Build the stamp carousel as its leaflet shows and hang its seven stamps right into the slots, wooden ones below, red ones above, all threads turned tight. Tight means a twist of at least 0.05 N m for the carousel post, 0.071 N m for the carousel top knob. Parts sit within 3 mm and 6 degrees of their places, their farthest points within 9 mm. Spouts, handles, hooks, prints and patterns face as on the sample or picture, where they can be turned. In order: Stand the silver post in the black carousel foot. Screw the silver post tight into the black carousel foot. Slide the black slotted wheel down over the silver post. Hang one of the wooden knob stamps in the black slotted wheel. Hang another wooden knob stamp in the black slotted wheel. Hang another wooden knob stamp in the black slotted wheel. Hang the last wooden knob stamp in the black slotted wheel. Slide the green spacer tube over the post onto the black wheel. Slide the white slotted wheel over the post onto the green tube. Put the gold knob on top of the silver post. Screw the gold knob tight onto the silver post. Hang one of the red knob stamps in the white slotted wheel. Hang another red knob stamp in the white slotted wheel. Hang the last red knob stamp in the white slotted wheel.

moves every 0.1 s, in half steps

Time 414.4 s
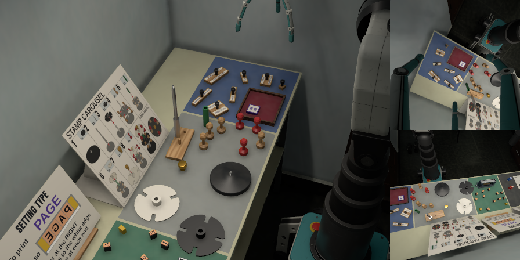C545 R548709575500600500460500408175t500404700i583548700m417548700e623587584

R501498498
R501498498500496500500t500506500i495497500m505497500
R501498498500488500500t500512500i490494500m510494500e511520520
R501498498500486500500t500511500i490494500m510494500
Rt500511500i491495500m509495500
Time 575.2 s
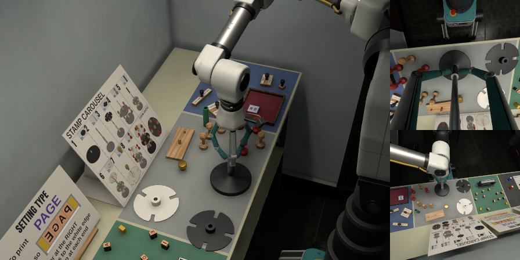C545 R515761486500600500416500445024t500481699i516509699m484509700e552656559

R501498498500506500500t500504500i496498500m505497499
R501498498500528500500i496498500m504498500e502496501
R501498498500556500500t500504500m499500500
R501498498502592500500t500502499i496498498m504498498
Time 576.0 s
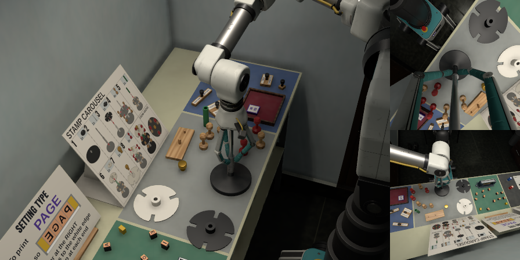C545 R515761486501600500403501523015t500486698i512506699m488508699e552658560

R501498498502654500500t500508498i487494496m512492496
R501498498502654500500t500508497i486494495m513492495
R501498498500654500500e510516506
R501498498500654500500
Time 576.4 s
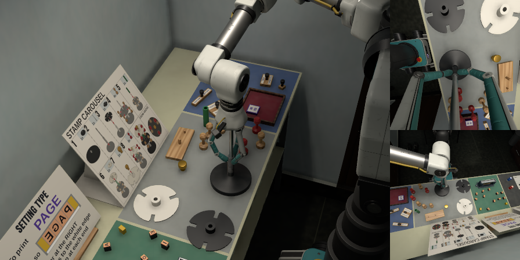C545 R515761486501600500460500592014t500487698i512506699m488508699e553660560

R501498498500654500500
R501498498502654500500e508512506
R501498498502654500500
R503498497502654500500
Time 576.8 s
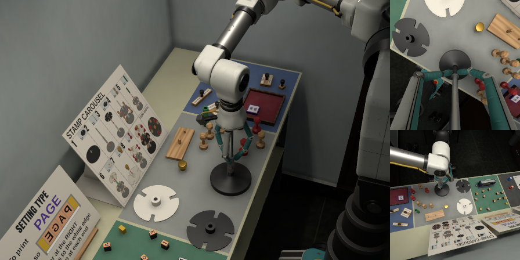C545 R515761486501600500541500591014t500487698i512506699m488507699e554662561

R503498497500656500500
R503498497500656500500e509516504
R503498497500654500500
R501498496502654500500
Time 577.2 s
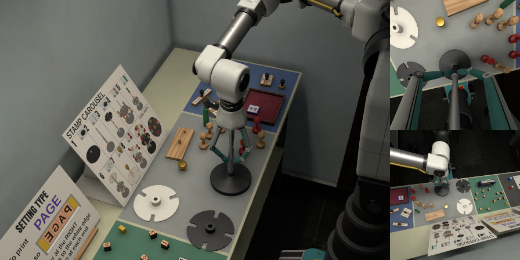C545 R515761486500600500591500541014t500486698i512506699m488507699e555664561

R501498496502654500500
R501498496502654500500e507518504
R501498498500654500500
R501498498500654500500
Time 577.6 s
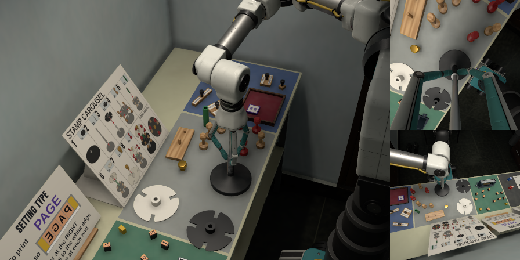C545 R515761486501600500587499451014t500486698i512506699m488507699e555667561

R501498498500652500500e509518502
R501498496500636500500i486496495m512492495
R501498496502614500500
R501498496502576500500
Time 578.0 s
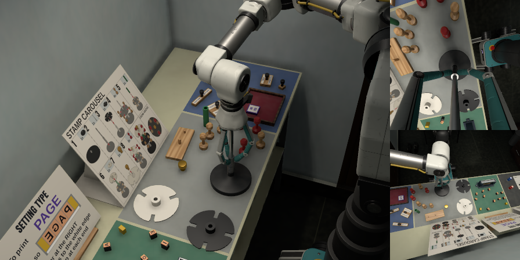C545 R515761486501600500534500406014t500486698i511506699m488506699e556670562

hold
hold
hold
hold
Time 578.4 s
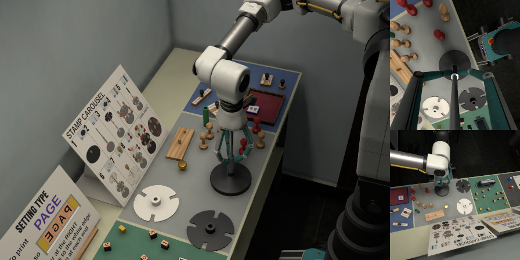C545 R515761486501600500523500403015t500486699i512506699m487507699e556671562

hold
Rt500507499i490496497m510495497
Rt500502499i497499499m503498499
Rt500499500i501500500m499500500
R500498498500494500500i501501500m499501500
R500498498500472500500t500499500i501501500m499501500
R500498498500444500500
R501498498500408500500
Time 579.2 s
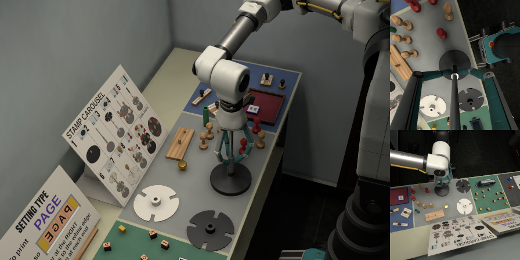C545 R515761486501600500534500406019t500484699i513507699m486507699e556671562

R501498498500380500500e501480504
R501498498498360500500
R501498498498350500500
R501498498500348500500
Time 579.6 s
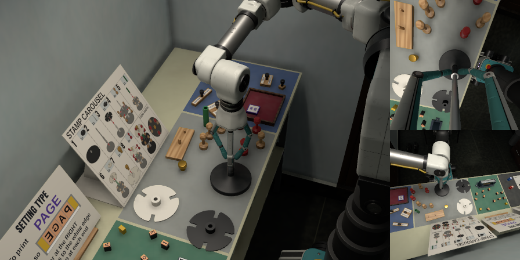C545 R515761486501600500586499449019t500484699i514507699m486508699e555668561

R501498498500346500500e496478501
R501498498500346500500
R500498498500346500500
R500498498498346500500
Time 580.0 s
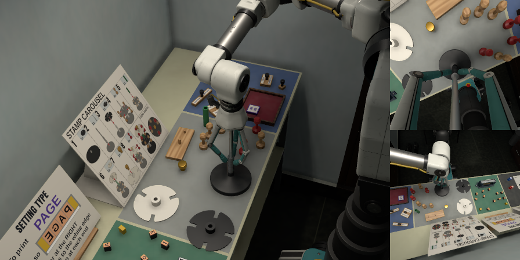C545 R515761486501600500598499519019t500484699i514508699m486508699e554665561

R501498498498346500500t500501500e500482500
R501496498498346500500
R501496498500346502500
R501498498500346500500i499499499
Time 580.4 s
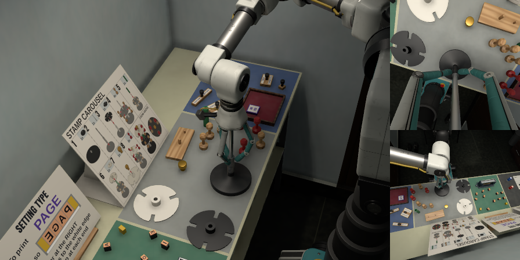C545 R515761486501600500543500590019t500484699i514508699m486508699e554662561

R500498498500346500500e498484500
R500498498500346500500
R501498498500346500500
R501498498500346500500e500482502
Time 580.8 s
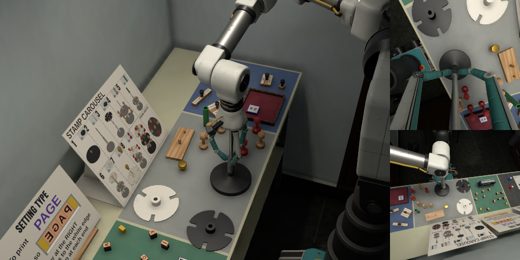C545 R515761486500600500463500593019t500484699i514507698m486508699e553660560

R501498498500346500500i499499500
R501498498500344500500
R501498498500344500500
R501498498500346500500e500486500
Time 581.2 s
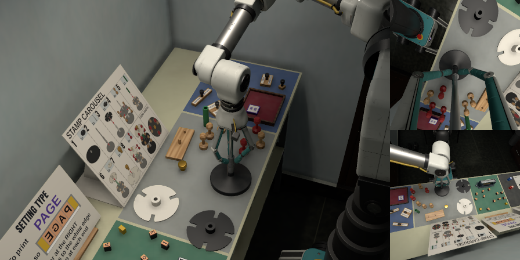C545 R515761486500600500406500535019t500484699i513507699m486508699e552658560

R501498498500350500500
R501498498500364500500
R501498498500386500500
R500498498500424500500
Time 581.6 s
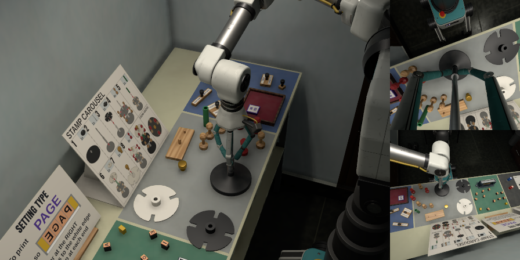C545 R515761486500600500408500461018t500484699i513507699m485508699e552656559

Ri500501500
Ri500501500
Ri501500500
Ri500499500
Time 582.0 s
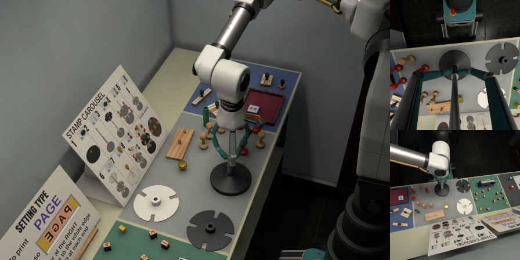C545 R515761486500600500416500446019t500484699i513508699m485508699e552656559

R501498498
Rt500500501i499500501m502500500
Rt500503501i498499501m503499500
R501498498500506500500t500499500i499500500m501500500
R501498498500528500500t500503499i494497498m506497498
R501498498500556500500t500506497i491495496m510495496e505504503
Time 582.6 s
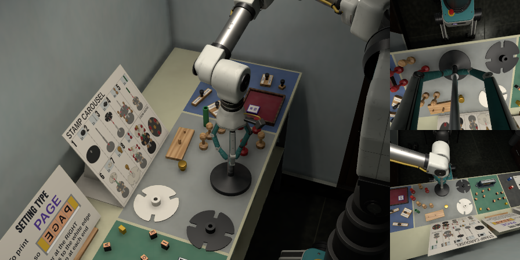C545 R515761486500600500412500452016t500485699i512506699m487508699e552656559

R501498498500592500500
R501498498500622500500t500507498i490495496m510494496
R501498498500640500500m510493497e507512504
R501498498502648500500i489495496m511493496
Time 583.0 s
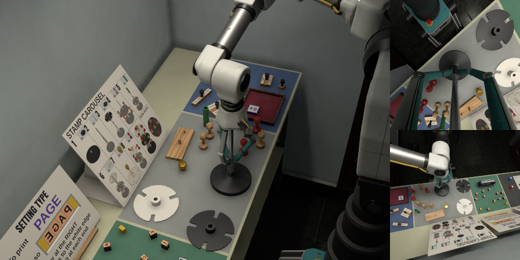C545 R515761486500600500401500513015t500487698i512506699m488508699e552657560

R501498498502652500500t500508498i488494496m512492496
R501498498500654500500t500509497i486493495m513491495e507512504
R501498498500654500500
R501498498500654500500
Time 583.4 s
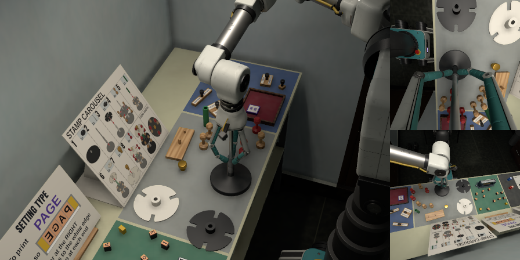C545 R515761486500600500442500582014t500487698i512506699m488508699e553659560

R501498498500654500500i486494495
R501498498500654500500e510514508
R501498498500654500500
R503498497500654500500
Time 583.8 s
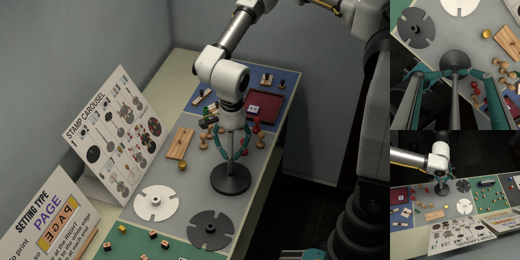C545 R515761486500600500521500598014t500487698i512506699m488508699e553661561

R503498497502654500500e507514504
R503498497502654500500
R501498498500654500500
R501498498500656500500e510518506
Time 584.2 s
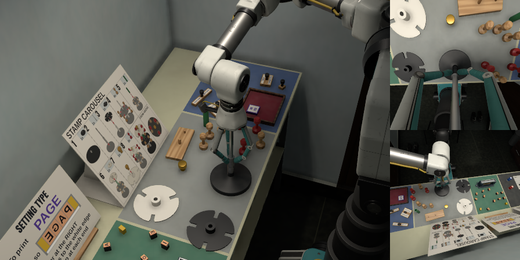C545 R515761486500600500586500551014t500487698i512506699m488507699e554664561

R501498498500656500500
R501498496500654500500
R501498496502654500500e507518504
R501498496502654500500
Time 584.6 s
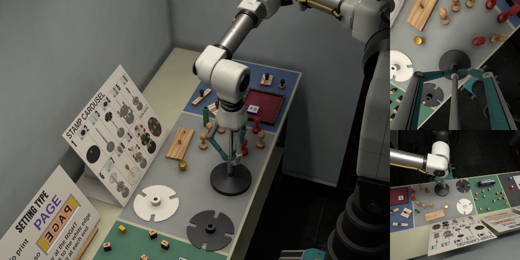C545 R515761486500600500595500470014t500486698i512506699m488507699e555667562

R501498496502654500500
R501498496500652500500e509518502
R501498498500636500500
R501498498500612500500
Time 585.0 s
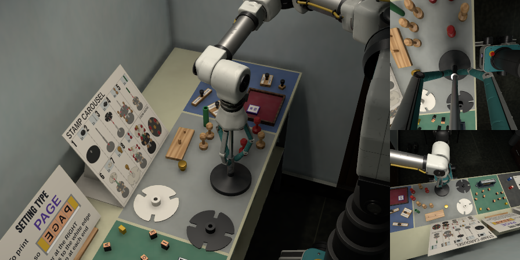C545 R515761486500600500553500415014t500486698i511506699m488507699e556670562

R501498498500576500500
hold
hold
hold
